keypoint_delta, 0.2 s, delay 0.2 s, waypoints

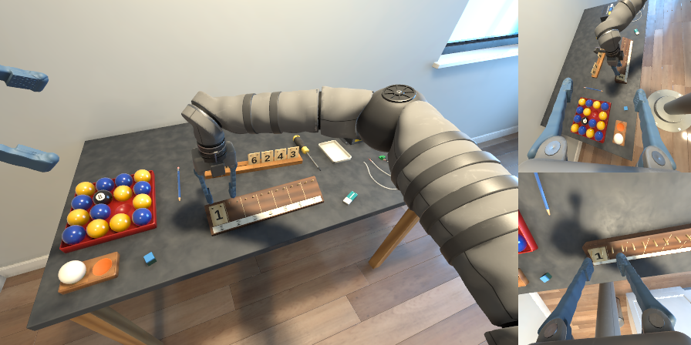R -108 494 421, 0 100 1, 94 0 33, 48. L -305 168 280, 49 67 56, 38 41 -83, 124. Camera 610, 0 70 72, 100 0 0

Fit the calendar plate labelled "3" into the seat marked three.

R586500556484493554485493550 L501500500499499501500499501
